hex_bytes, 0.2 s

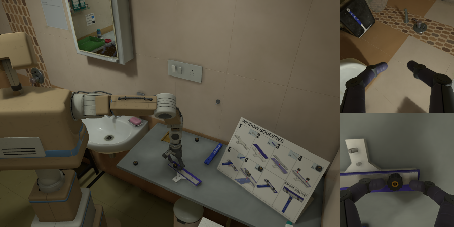R 21 1053 1010, -1 100 0, -63 -1 78, 38, tips 0 -28 130, 0 27 130. L -900 805 1311, -12 51 85, -47 -78 40, 35, tips 0 26 146, 0 -25 146. Base. Camera 1076, 0 57 82, 100 1 0

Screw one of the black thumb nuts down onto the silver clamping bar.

80D8058018067FC2DEB27800800800800800800800800800800800800B8F800800800800800800800800800
